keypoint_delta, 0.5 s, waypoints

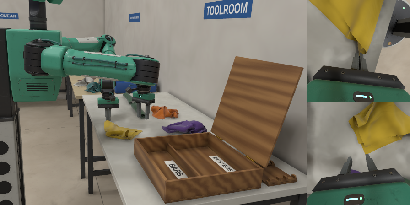R -38 430 1435, 1 100 0, -77 1 63, 43. L -236 500 1573, 1 100 0, -97 0 -23, 3. Base. Camera 1378, 1 24 97, 100 -4 0

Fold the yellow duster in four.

R473544535508500516490499488 L500500500504500501496500499 B500500500
